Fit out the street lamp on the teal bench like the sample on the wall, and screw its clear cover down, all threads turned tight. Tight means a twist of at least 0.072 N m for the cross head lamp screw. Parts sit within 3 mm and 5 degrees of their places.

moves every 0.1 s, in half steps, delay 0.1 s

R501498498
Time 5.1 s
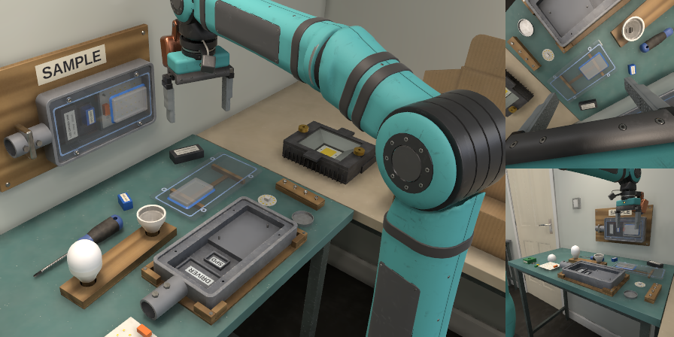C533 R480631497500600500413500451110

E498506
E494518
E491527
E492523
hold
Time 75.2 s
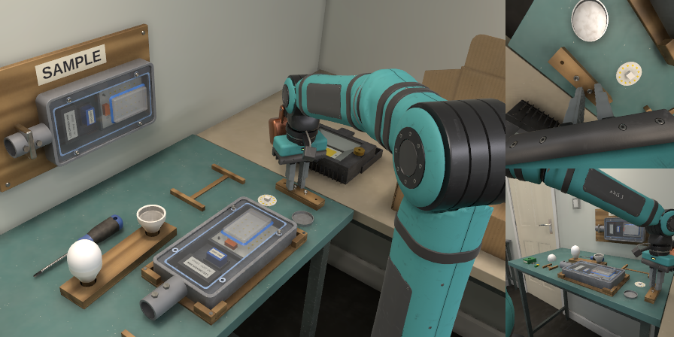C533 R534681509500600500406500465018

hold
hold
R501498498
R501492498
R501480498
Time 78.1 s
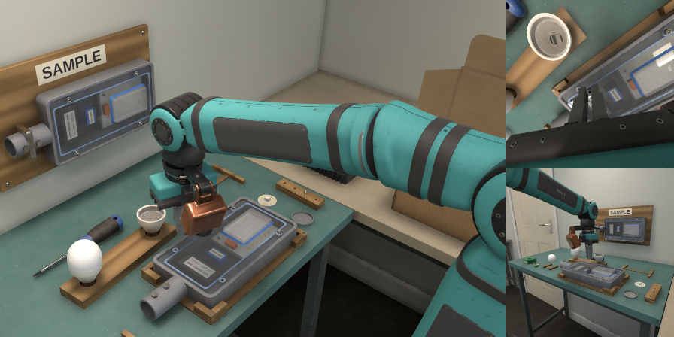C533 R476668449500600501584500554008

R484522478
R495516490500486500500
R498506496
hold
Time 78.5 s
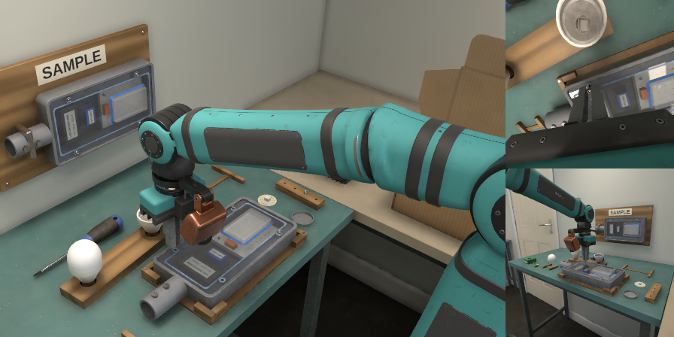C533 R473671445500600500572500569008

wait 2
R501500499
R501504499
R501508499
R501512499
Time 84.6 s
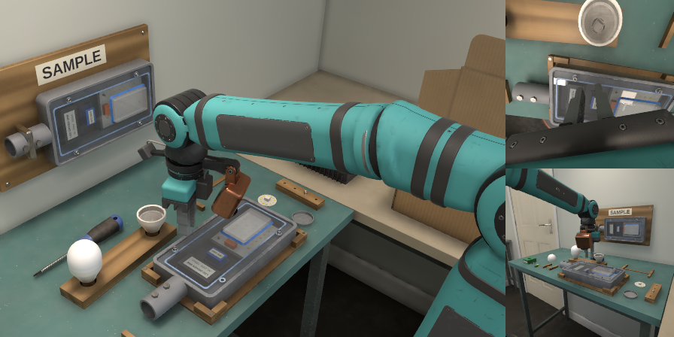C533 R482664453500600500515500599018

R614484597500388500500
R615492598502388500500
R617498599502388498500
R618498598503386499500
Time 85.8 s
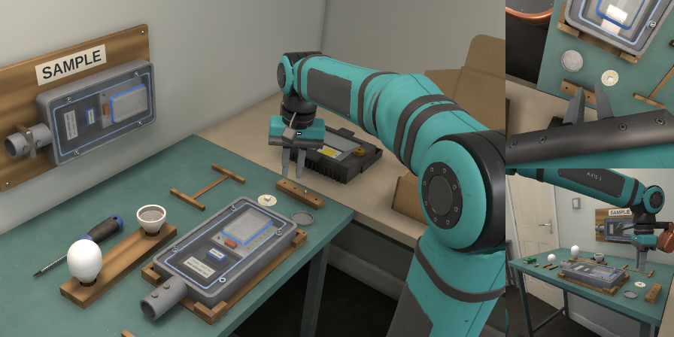C533 R531665497499600499400499497018

R536554530502462498500
R517530513
hold
hold
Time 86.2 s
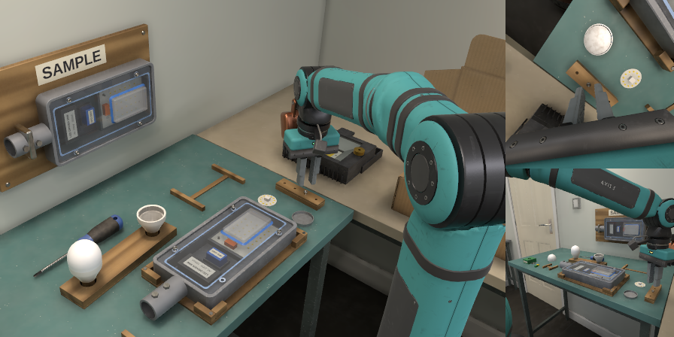C533 R539675504500600500405500469018

hold
hold
R499508497
R499516497
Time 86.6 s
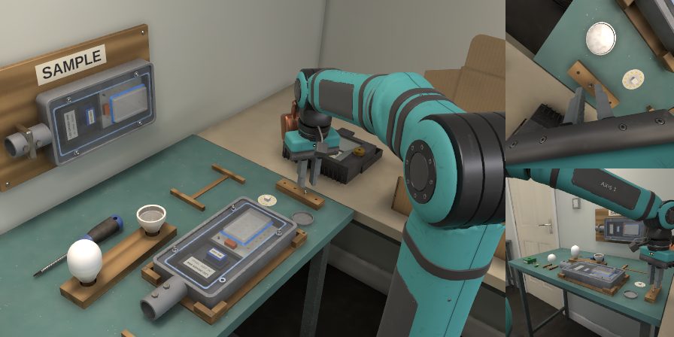C533 R539676504500600500405500469018

R499524497
R501524498
R501520498
R501516498
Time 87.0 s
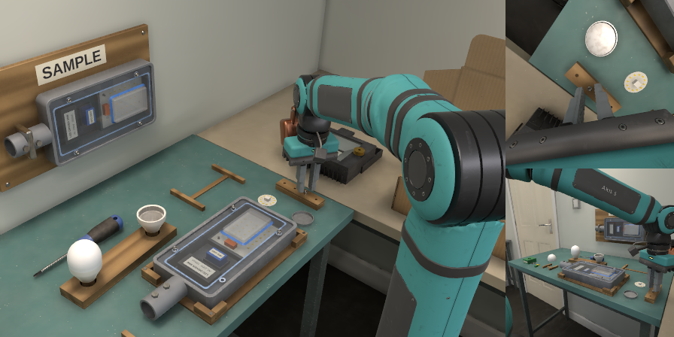C533 R539680504500600500405500469018

hold
hold
hold
hold
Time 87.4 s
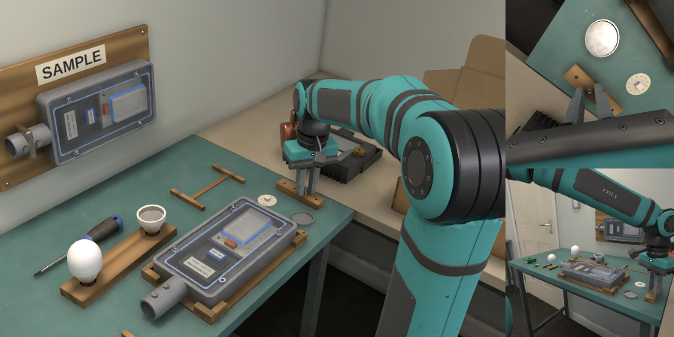C533 R539681504500600500405500469018

R501498498500500500482
hold
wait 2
R501496498
R501484498
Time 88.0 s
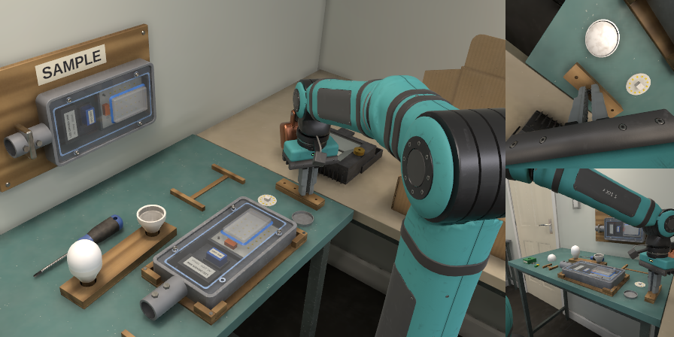C533 R539681504500600500405500469008

R499470497
R497444495500496500500
R495426490500488500500
R484426472500466500500
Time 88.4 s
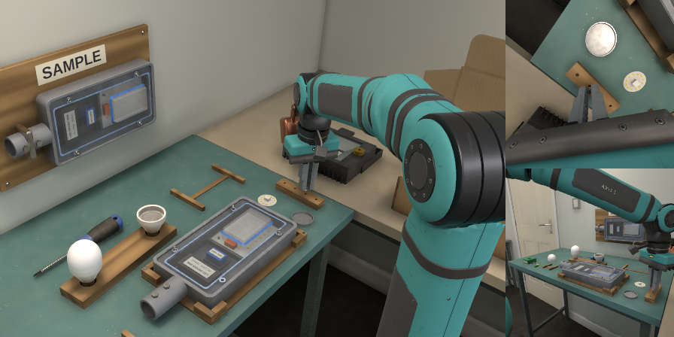C533 R539675503500600500406500467008

R473442450500440500500
R458464423500408500500
R448480404500386500500
R442492393499370502500
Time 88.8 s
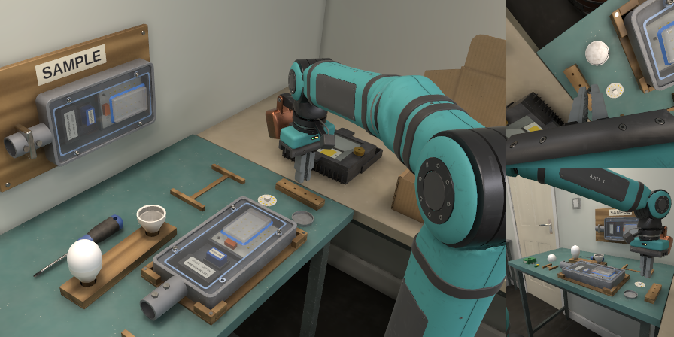C533 R535668496501600500422501438008

R440496391499364501500
R439498391498362501500
R439498392498362501500
R440500392498362501500
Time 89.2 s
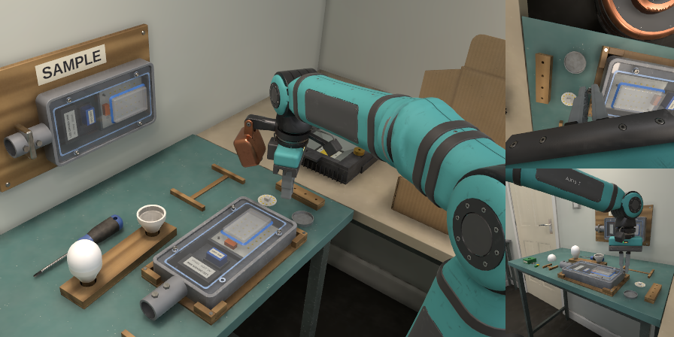C533 R524667477501600500493501400008

R440500392498362502500
R442500392498362502500
R444498394499360502500
R443498396499360502500
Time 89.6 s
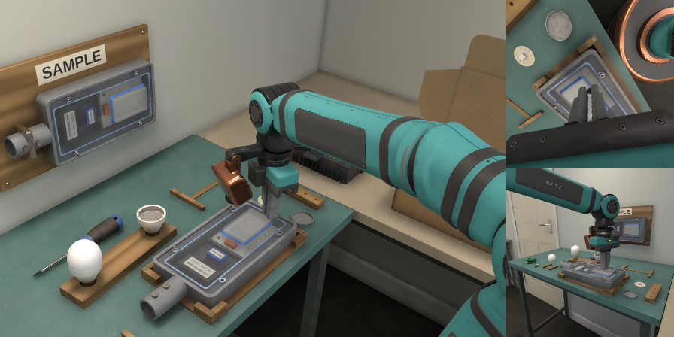C533 R516667462500600500556500417008

R444498397499360502500
R444500398497362500500
R445500400498362501500
R445498400498362501500
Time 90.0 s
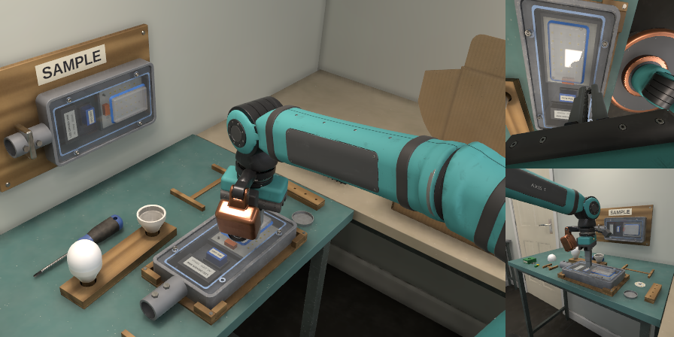C533 R506667445500600501599500488008

R445500402498362500500
R452504411500374500500
R457510425500392500500
R471518447499424502500
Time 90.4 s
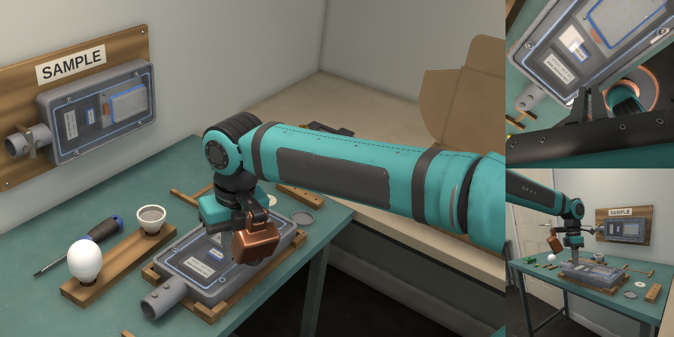C533 R498668431500600501584499555008

R483524467499454502500
R493522484
hold
R499504496
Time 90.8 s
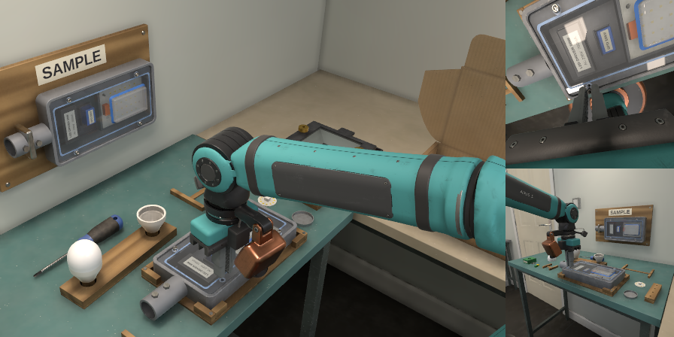C533 R496671427500600500571500570008

hold
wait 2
R500500500
R500504500
R500508500
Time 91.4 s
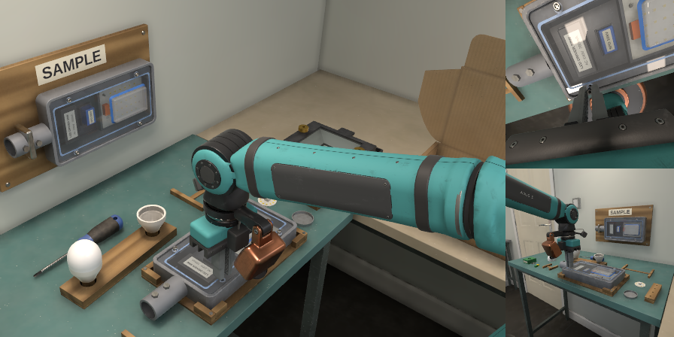C533 R496672427500600500571500570008

R501512499
R501514499
R501512499499500499500
R501508499
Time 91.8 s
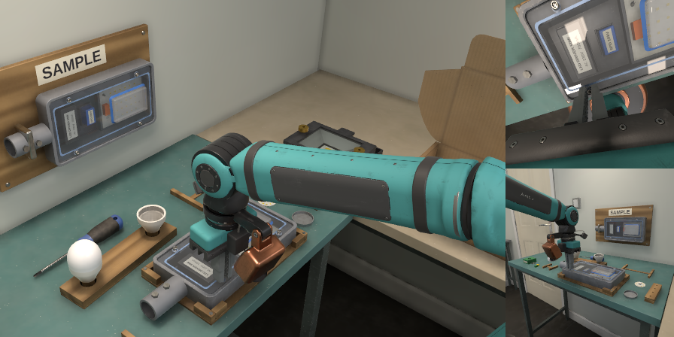C533 R496674427499600500571500570008

hold
hold
R500500497500546500500
R500500497500590500500
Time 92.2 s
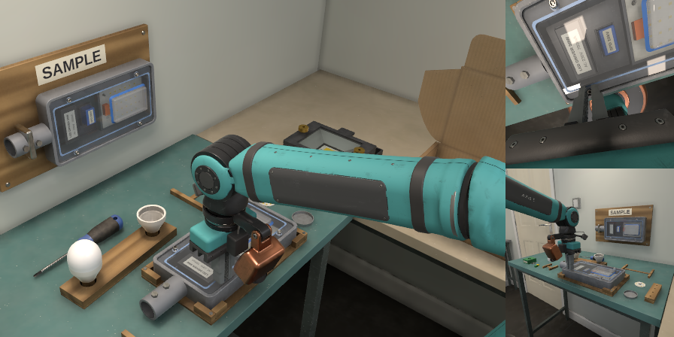C533 R496674427500600500574500567008

R500500497500626500500
R501500498500640500500
R501500498500646500500
R500500498500648500500
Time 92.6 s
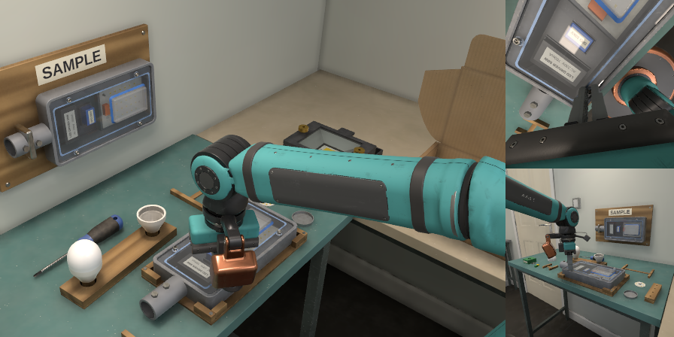C533 R496674427500600500599500512008

R500500498500648500500
R500500498500648500500
R499500498501648502500
R500500500501648502500
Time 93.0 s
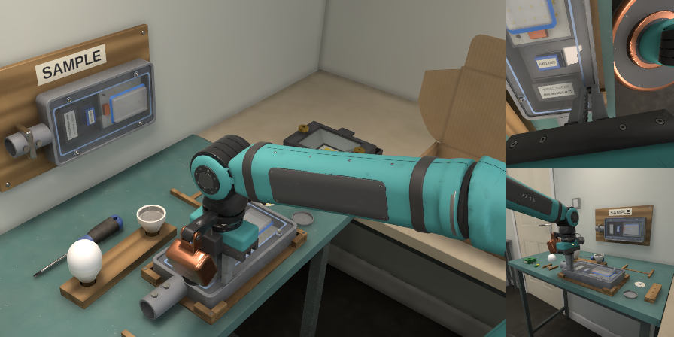C533 R496674427500600500577499437008

R501500499501648501500
R501500498500648500500
R501500498500648500500
R500500498500648500500
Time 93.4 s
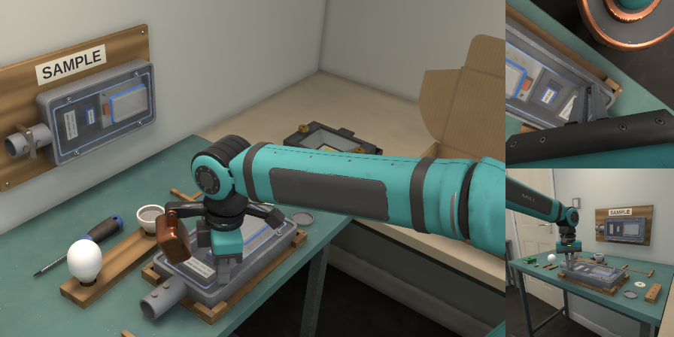C533 R496674427500600500498500400008

R500500498502648500500
R500500498502648500500
R501500497500648500500
R502500499500648500500
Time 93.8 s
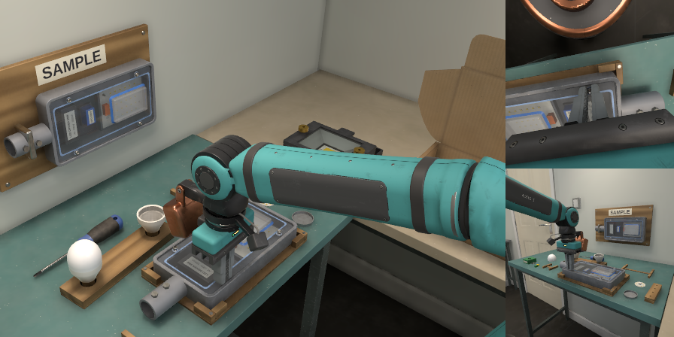C533 R496674427500600500426500433008

R501500499500648500500
R501500498500648500500
R501500498500648500500
R500500498500648500500
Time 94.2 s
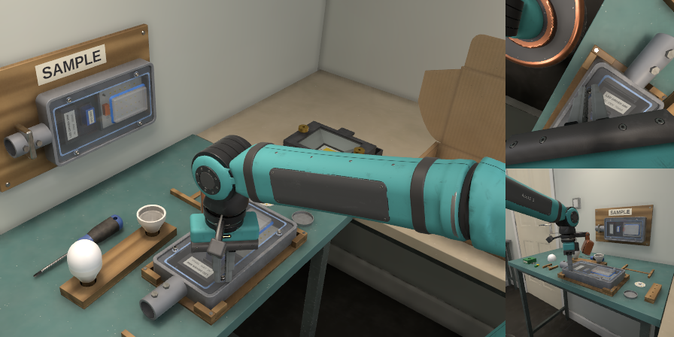C533 R496674427500600500400500507008

R500500498500648500500
R499500498500648500500
R501500497500648500500
R500500497500648500500
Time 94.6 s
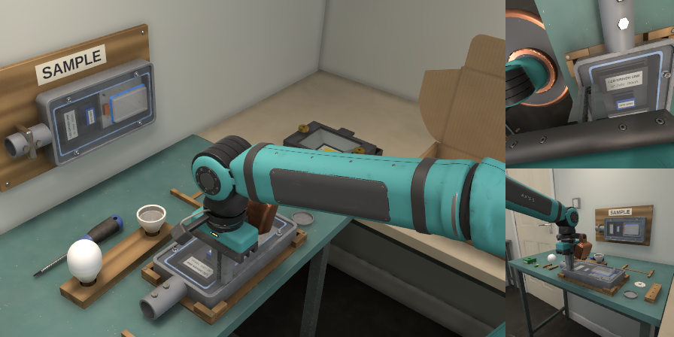C533 R496675427500600500436500577008

R500500497498648499500
R501500498498648499500
R501500498498648499500
R500500498500620500500
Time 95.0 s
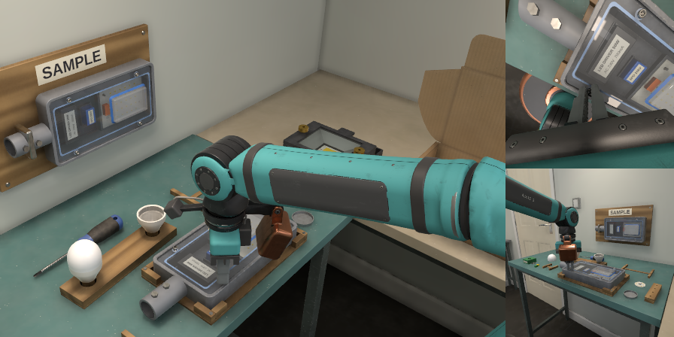C533 R496675427500600500511500599008

R500500498500578500500
hold
hold
hold
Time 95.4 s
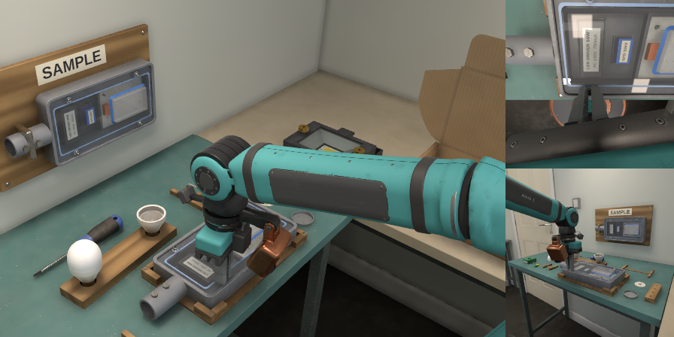C533 R496675427500600500544500590008

hold
R499500498500500500510
hold
hold
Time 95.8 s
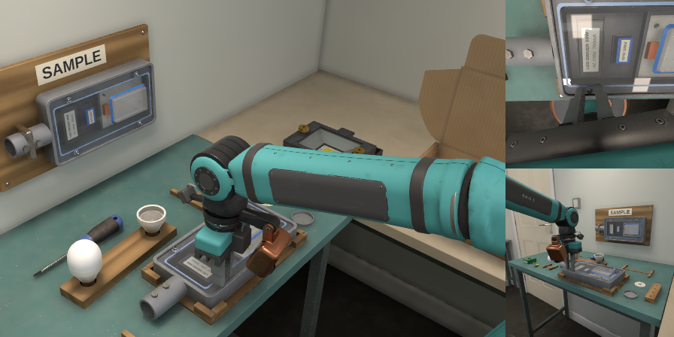C533 R496675427500600500544500590018

R502498499
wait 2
R502496499
R500486500500496500500
R496472502500490500500
R486458509499466498500
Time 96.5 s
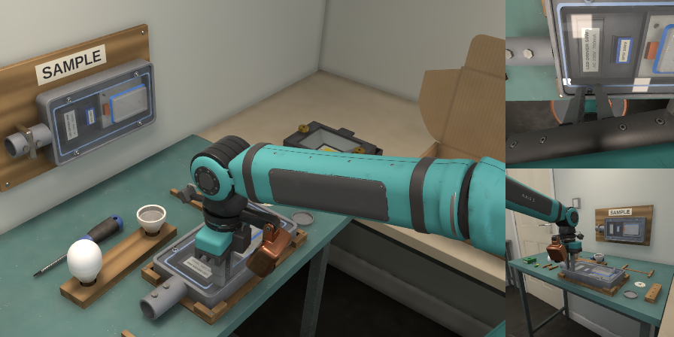C533 R496674427500600500543500590018

R474450519498440496500
R460458530498410494500
R452474539499388490500
R445488543502372489500
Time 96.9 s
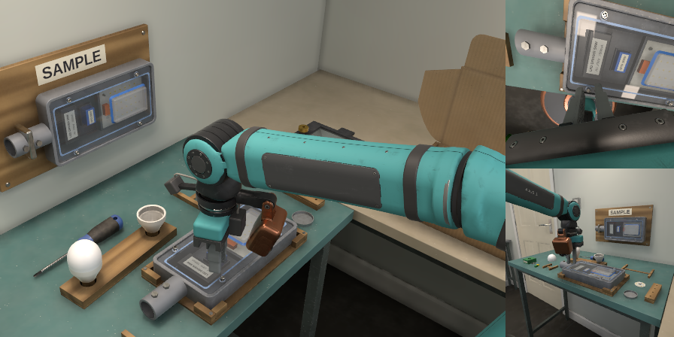C533 R492668429502600500519500598018

R441496548504366490500
R440498548505364491500
R441498549507362492500
R438498548508362493500
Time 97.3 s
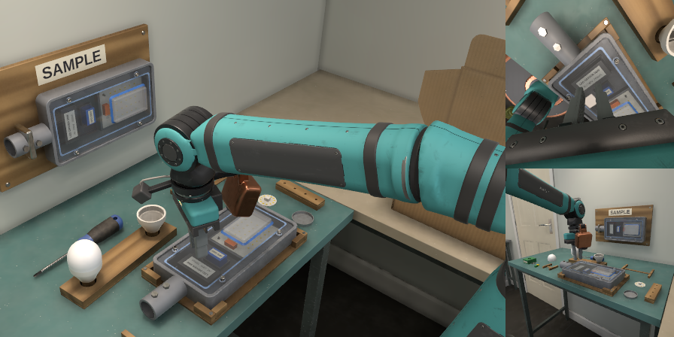C533 R482667438507600505443500582018

R437498549510362495500
R436498548510364497500
R436496550511364499500
R435496547513364500500
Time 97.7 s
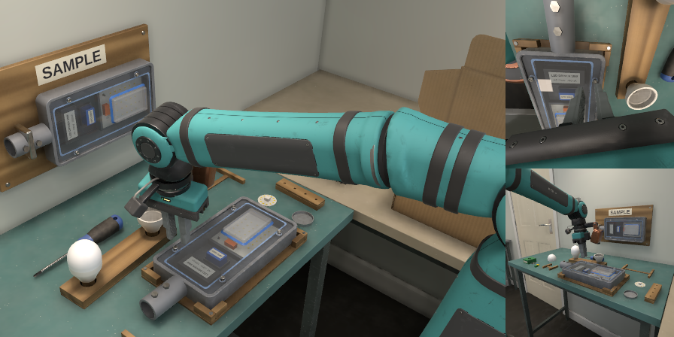C533 R473667444504599512404500529018

R435496548512364503500
R437498543512366505500
R437498541511370507500
R440498538509374509500
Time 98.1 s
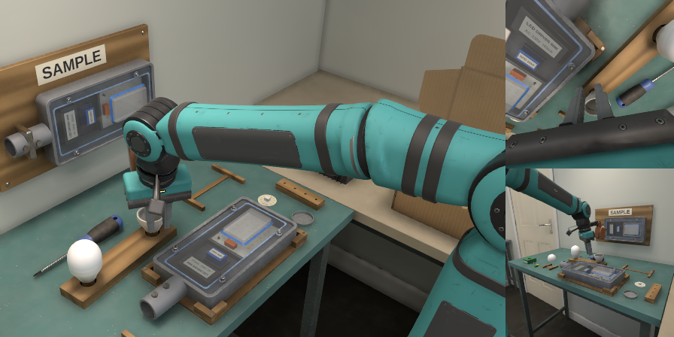C533 R463666452493598517410500457018

R442496537506378509500
R443496536504380510500
R444496535502380510500
R445498533503380512500
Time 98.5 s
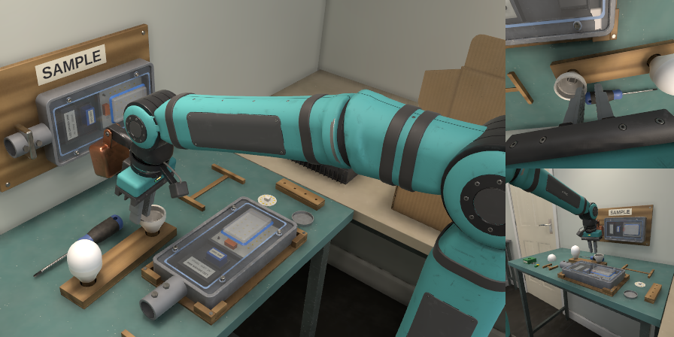C533 R453666458479597510457500410018

R445496533501378512500
R445498531499376512500
R447510532498376510500
R449522530496380509500
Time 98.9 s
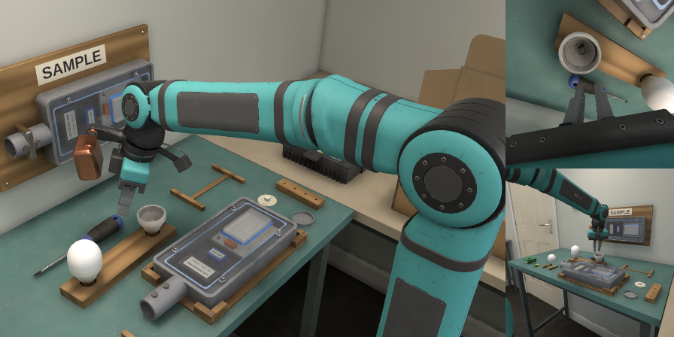C533 R443666464472596492529500404018

R460532525494400509500
R472534518494424506500
R484524510496454505500
R493512504
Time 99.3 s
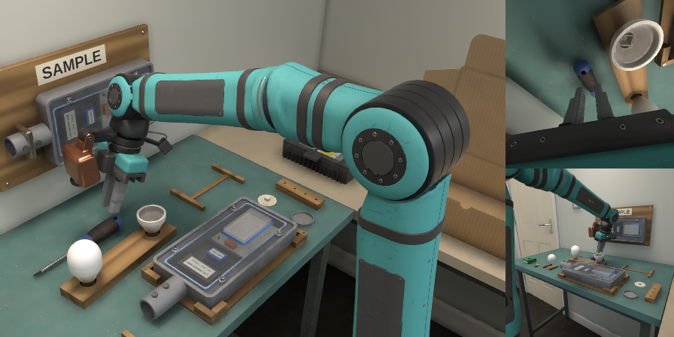C533 R437671468477594475574500432018

hold
hold
hold
hold
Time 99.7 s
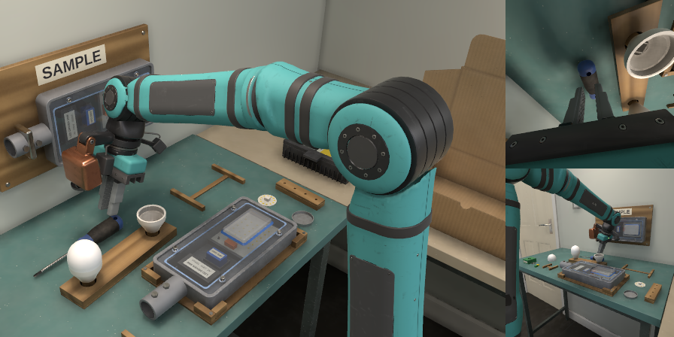C533 R436672468478594473578500437018

R503500497500502500537
R503504497
R503518497
R504534499
R503548500
